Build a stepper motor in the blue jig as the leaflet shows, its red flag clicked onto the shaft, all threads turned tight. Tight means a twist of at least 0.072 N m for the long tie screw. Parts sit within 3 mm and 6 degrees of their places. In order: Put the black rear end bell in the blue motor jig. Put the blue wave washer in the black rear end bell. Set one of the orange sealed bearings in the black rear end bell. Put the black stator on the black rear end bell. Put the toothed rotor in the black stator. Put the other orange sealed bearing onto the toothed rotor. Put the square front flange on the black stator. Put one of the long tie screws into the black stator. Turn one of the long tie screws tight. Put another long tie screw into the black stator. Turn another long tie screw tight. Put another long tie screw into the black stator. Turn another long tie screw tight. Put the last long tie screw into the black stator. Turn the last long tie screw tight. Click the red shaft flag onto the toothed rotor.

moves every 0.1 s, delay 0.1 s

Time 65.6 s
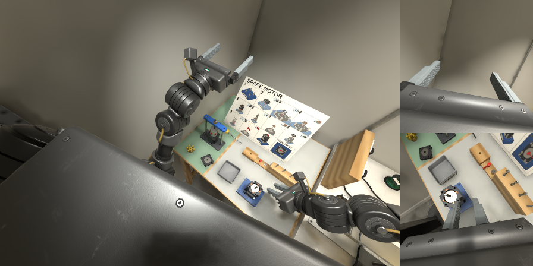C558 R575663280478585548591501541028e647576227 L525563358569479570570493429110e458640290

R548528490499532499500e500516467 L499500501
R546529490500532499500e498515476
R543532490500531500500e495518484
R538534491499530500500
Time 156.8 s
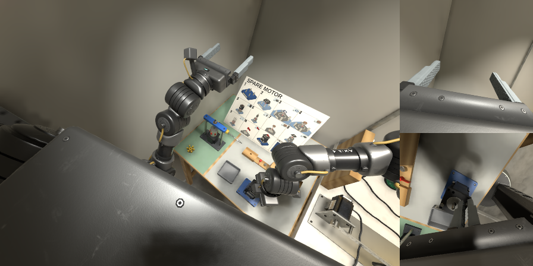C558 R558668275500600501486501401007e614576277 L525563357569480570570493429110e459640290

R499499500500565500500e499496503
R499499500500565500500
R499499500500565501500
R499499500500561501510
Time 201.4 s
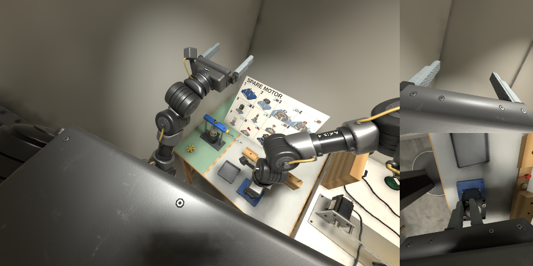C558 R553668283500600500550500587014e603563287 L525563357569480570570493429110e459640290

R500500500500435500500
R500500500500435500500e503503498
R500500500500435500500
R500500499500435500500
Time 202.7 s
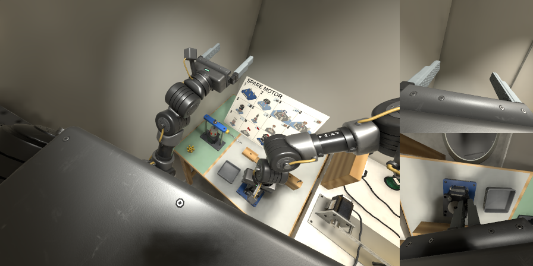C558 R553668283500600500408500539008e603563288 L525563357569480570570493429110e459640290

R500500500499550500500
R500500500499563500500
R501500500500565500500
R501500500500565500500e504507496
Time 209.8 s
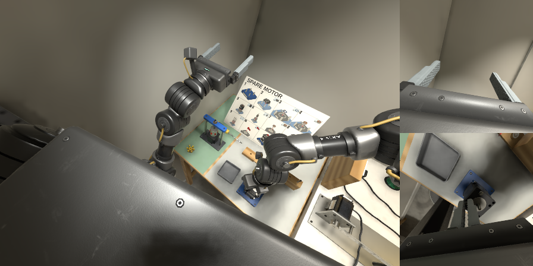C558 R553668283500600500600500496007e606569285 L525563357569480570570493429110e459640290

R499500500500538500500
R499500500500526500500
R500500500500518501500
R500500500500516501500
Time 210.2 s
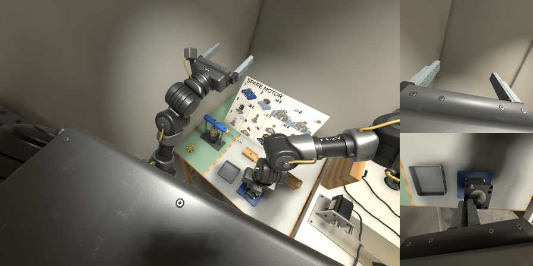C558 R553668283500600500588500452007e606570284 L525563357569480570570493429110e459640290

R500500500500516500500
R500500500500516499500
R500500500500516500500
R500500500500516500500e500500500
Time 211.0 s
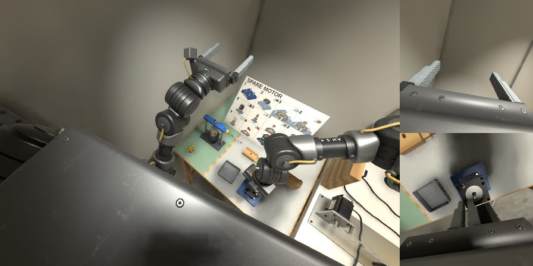C558 R553668283500600500558500419007e607572283 L525563357569480570570493429110e459640290

R500500500500516500500
R500500499500515500500
R500500499500512500500
R500500499500508500500
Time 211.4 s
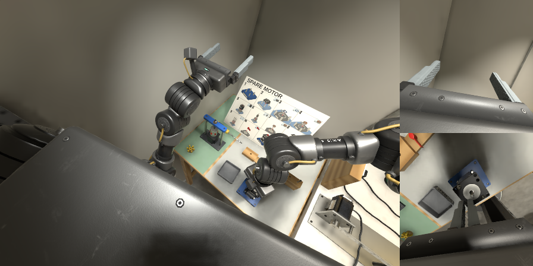C558 R553668283500600500536500407007e608573282 L525563357569480570570493429110e459640290

R500500500500506500500
R500500500500505500500
R501500500500505500500
R501500499500506500500
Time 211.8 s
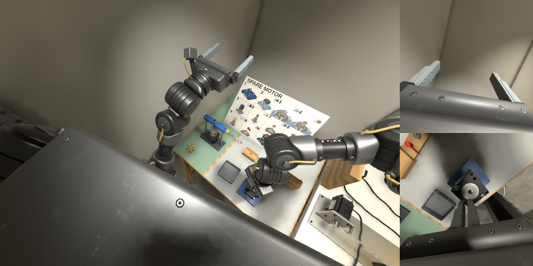C558 R553668283500600500528500404007e608573282 L525563357569480570570493429110e459640290

R501500499500510500500
R500500499500514500500
R500500499500515500500e498499501
R500500499500516500500
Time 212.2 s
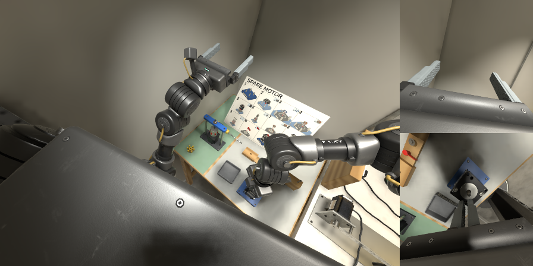C558 R553668283500600500516500401007e608574282 L525563357569480570570493429110e459640289

R500500499499516500500
R500500499499516500500
R500500499500516500500
R500500499500516500500
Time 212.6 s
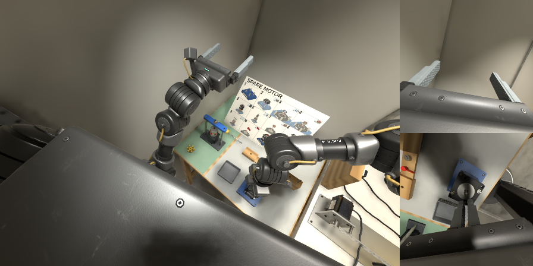C558 R553668283500600500492500400007e608574282 L525563357569480570570493429110e459640289

R500500499500513500500
R500500499500496500500
hold
hold
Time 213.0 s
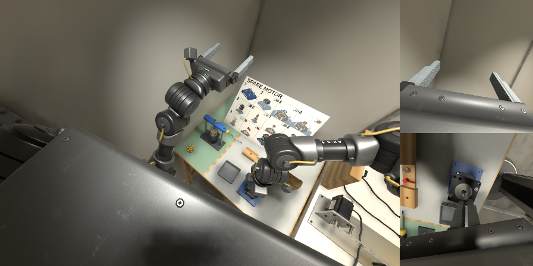C558 R553668283500600501485501401007e608574281 L525563357569480570570493429110e459640290

hold
hold
R500500499500511500500
R500500499500521500500
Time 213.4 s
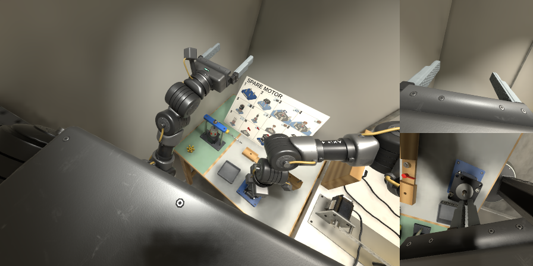C558 R553668283500600501482501402007e608575281 L525563357569480570570493429110e459640290

R500500499500518500500
R500500499500508500500
hold
hold
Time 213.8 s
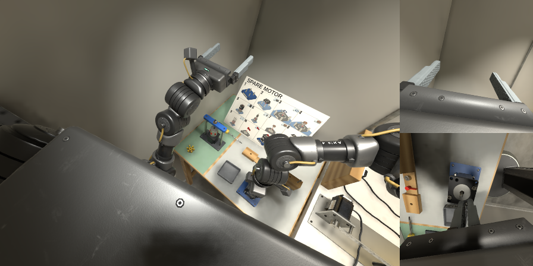C558 R553668283500600501466501406007e609575281 L525563357569480570570493429110e459640290

R500500500499513500500
R500500500499523500500e499496502
R499500500500520500500
hold
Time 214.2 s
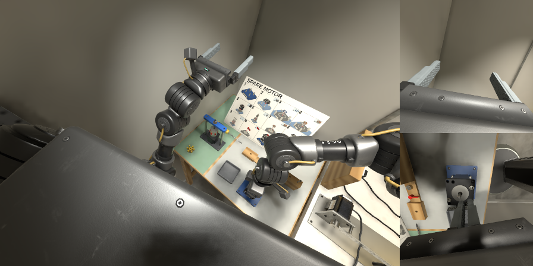C558 R553668283500600500447500415007e608575282 L525563357569480570570493429110e459640289

hold
hold
R499500500500512501500
R499500500500523501500e502500499
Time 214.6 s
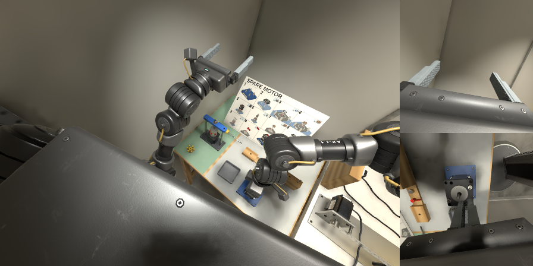C558 R553668283500600500445501417007e608575282 L525563357569480570570493429110e459640289

R500500500500520500500
R500500499
hold
hold
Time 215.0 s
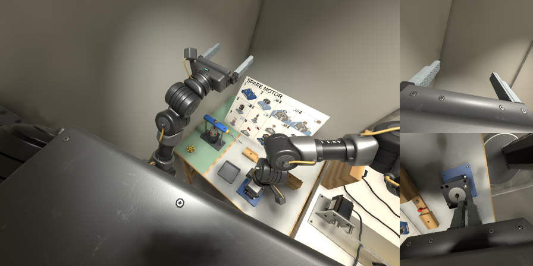C558 R553668283500600500428500430007e608574281 L525563357569480570570493429110e459640289

hold
R500500499500513500500
R500500499500525501500
R500500500500532501500
R499500500500531500500e497492505
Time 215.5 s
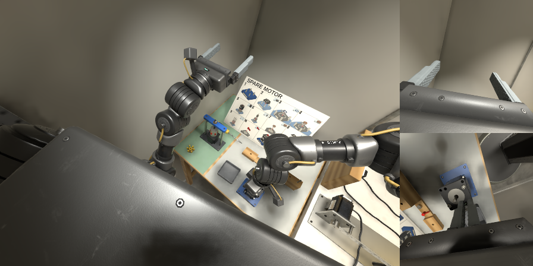C558 R553668283500600501418500443007e609575281 L525563357569480570570493429110e459640289

R499500500500521500500
R499499500500508500510
hold
R500499500500500500500
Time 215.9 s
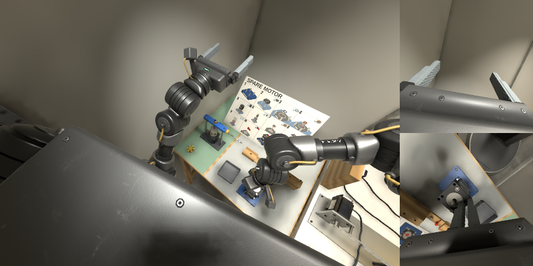C558 R553668283500600501405500469007e608573282 L525563357569480570570493429110e459640290

hold
R500500500
hold
hold
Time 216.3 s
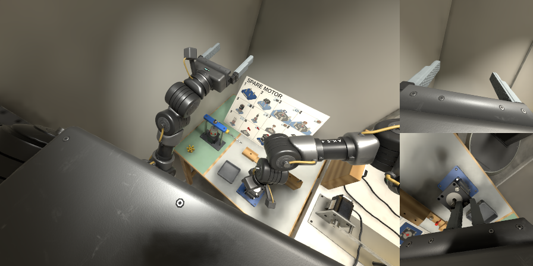C558 R553668283500600501405500469017e608573282 L525563357569479570570493429110e459640290

R500501500500476500497e499496502
R500501499500451500500
R500500499500438500500
R499500500500438500500e497492504
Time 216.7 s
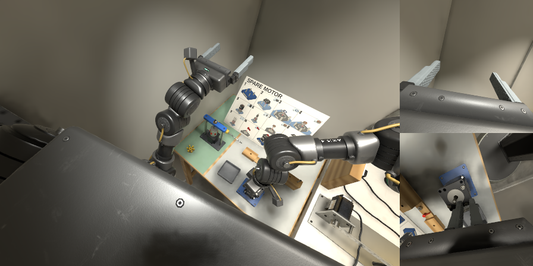C558 R553668283500600501426500433014e607572283 L525563357569480570570493429110e459640290

R500500500500437500500
R500500500500441500500
R500500500500460500500
R500500500500483500485
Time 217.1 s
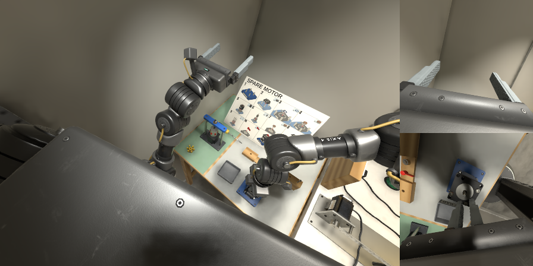C558 R553668283499600500499500400015e607569284 L525563357569480570570493429110e459640289

R500500500
hold
hold
hold
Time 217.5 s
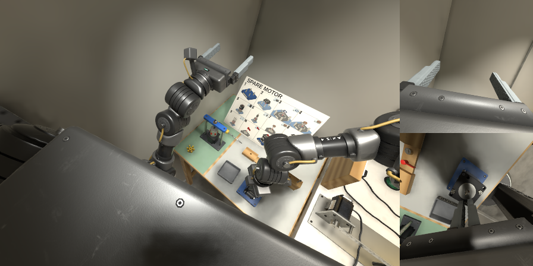C558 R553668283500600500506500400007e606569284 L525563357569480570570493429110e459640289

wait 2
R500500499500514500500
R500500499500525500500e499501500
R500500499500521500500
R500500499500509500500
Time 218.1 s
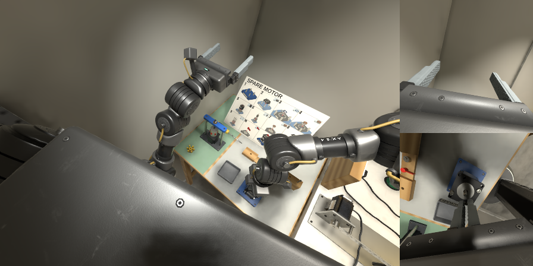C558 R553668283500600501485500401007e606569284 L525563357569480570570493429110e459640290

hold
hold
R500500499500508500500
R500500499500514500500
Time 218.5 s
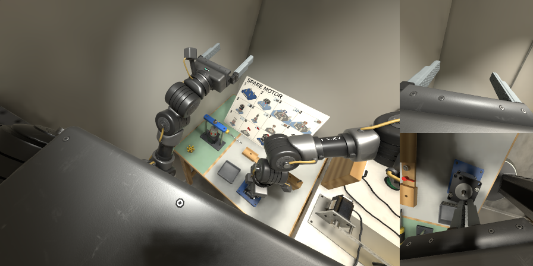C558 R553668283500600501481501402007e606569284 L525563357569480570570493429110e459640290

R500500499500512500500
hold
hold
hold
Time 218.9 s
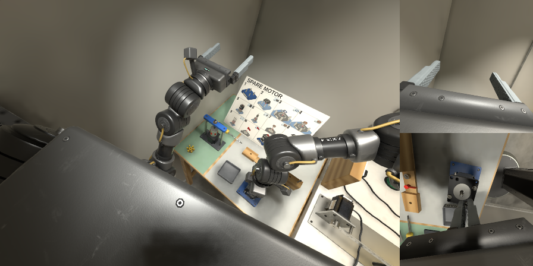C558 R553668283500600501468501405007e607570284 L525563357569480570570493429110e459640290

R500500499499508500500
R500500499499514500500
R500500499500512500500
R500500499500506500500
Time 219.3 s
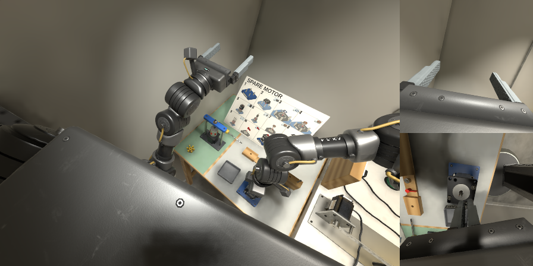C558 R553668283500600500459500409007e607570284 L525563357569480570570493429110e459640290

hold
hold
R500500499500508500500
R500500499500514500500
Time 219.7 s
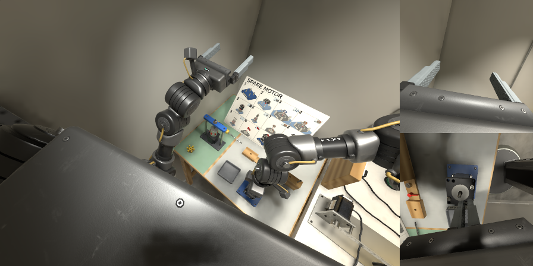C558 R553668283500600501455501411007e607571283 L525563357569480570570493429110e459640290

R500500499500512500500
hold
hold
hold
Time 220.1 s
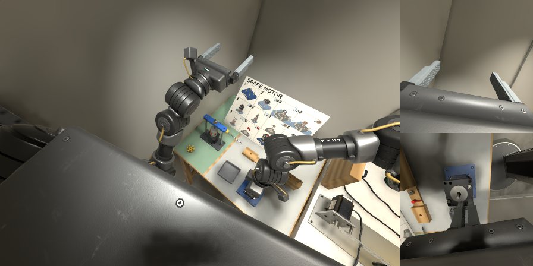C558 R553668283500600501443501418007e607571283 L525563357569480570570493429110e459640290

R499500499499500500510
hold
hold
hold
R500500500
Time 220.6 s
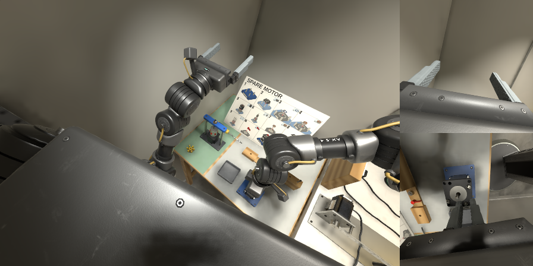C558 R553668283500600500443500418017e607571283 L525563357569480570570493429110e459640290

hold
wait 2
R501486500501499500500
R503473500501494500500
R512469502500477500500e512468499
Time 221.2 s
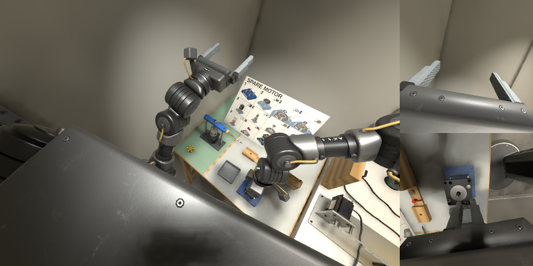C558 R553663283500600501445501416017e608567284 L525563357569480570570493429110e459640290

R522476503500459500500e519469492
R532485504500449500500
R537493504500446500500
R541500505500445500500
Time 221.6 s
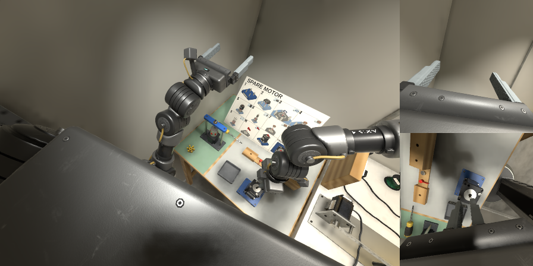C558 R562656284500600501496501400017e614559281 L525563357569479570570493429110e460640290

R541502505500445499500
R540504505500445499500e526492476
R538504505500445499500e523491478
R539505505500445500500e521491477
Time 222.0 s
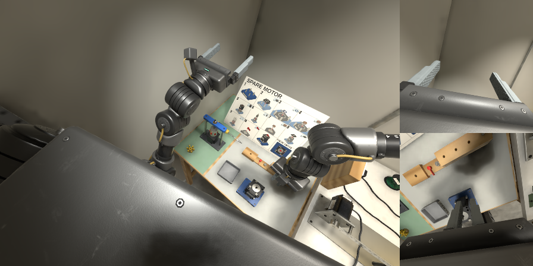C558 R578657286500600500565500424017e626556271 L525563357569480570570493429110e459640290

R540505505500445500500e520493477 Le500500500
R540505506501445500500e519498475 Le500498497
R540506505501445500500e518503475 Le500499496
R538508504500445500500e517509475
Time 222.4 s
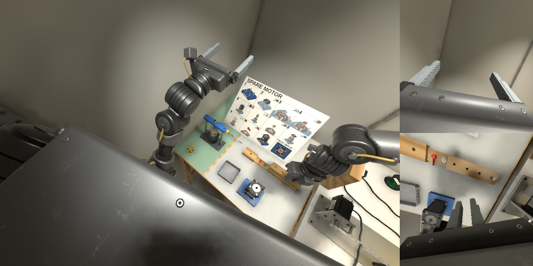C558 R594659288500600500599500490017e634553261 L525563357569480570570493429110e459640290

R538509505500445499500e514510478
R535514505500446499500
R531518505501449500500e507514486
R521520503501460500500
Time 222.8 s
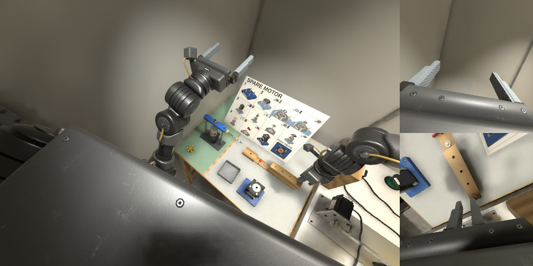C558 R610665290500600500575500566017e640558252 L525563357569480570570493429110e460640290

R511519500500473500500
R503512500500485499500
R500504501
hold
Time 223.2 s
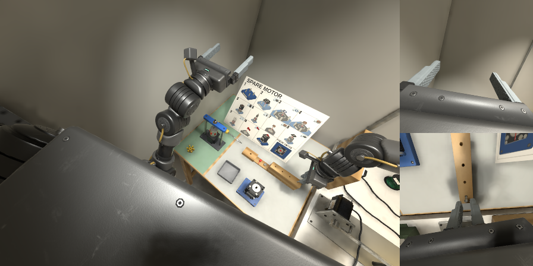C558 R613670290500600500556500583017e640561251 L525563357569480570570493429110e459640290

hold
hold
R499505499
R498509499
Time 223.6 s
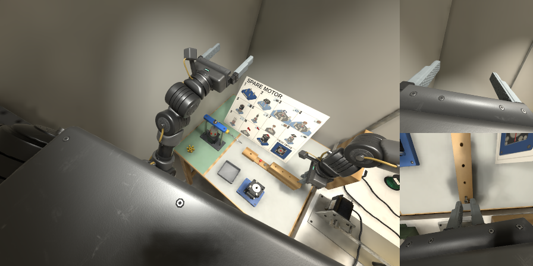C558 R613670290500600500556500583017e640561251 L525563357569480570570493429110e459640289

R498510499
R500506500500500500483
hold
hold
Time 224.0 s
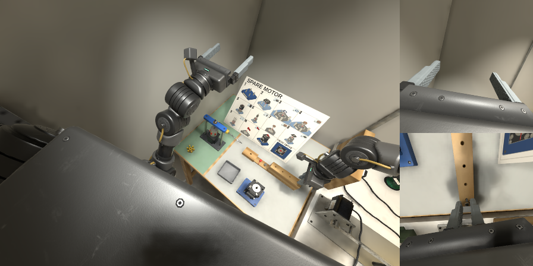C558 R613674290500600500556500583008e639564252 L525563357569480570570493429110e460640289

hold
R500498500
R499491500
R500483500
R500478500
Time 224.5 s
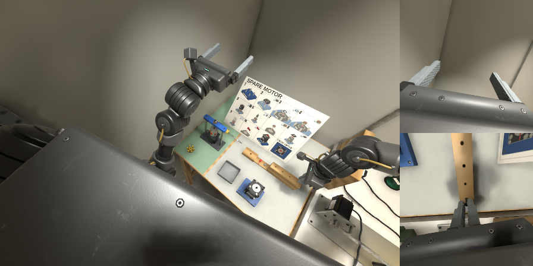C558 R613672290500600501556500583008e640561251 L525563357569480570570493429110e459640289

R500476499
R499475500
R499475500500499501500
R498476500499495500500
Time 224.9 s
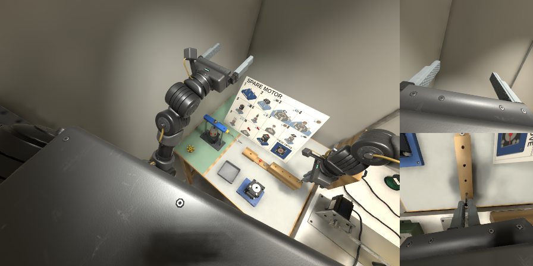C558 R613662290500600501556500583008e642555249 L525563357569479570570493429110e459640289

R496476499500490500500
R486476497500481500500
R476477494500473500500e495481508
R467480493500468500500e491481515
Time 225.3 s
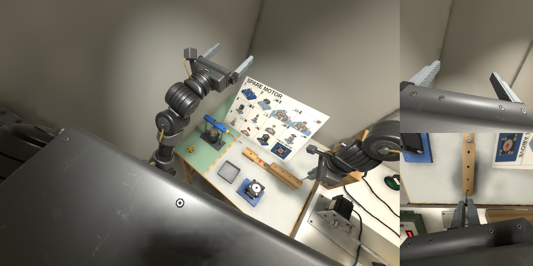C558 R611654289500600501544500590008e642550249 L525563357569480570570493429110e459640289

R463484492499467500500e489486518 Le499500501
R461487491499467500500e487491520
R461490491500466500500e484494522
R461490492500466500500e481493525
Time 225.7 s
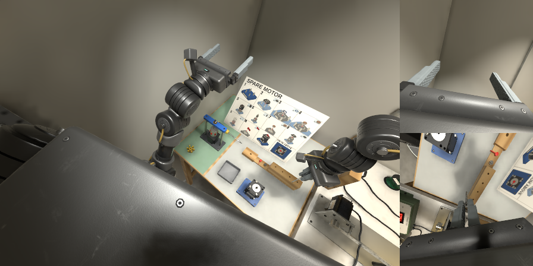C558 R597647286500600500500500600008e638544256 L525563358569480570570493429110e459640290

R460492491500466500500e479494527
R460493491500467500500
R460496491500467500500
R460500491500467500500
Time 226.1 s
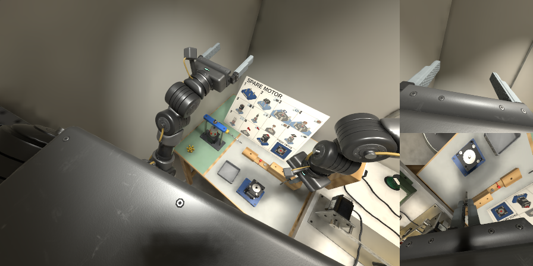C558 R581643283500600501455499589008e630542266 L525563357569480570570493429110e459640290

R464505492500469500500
R474512494499475501500
R485515496499482501500
R495511498500491500500
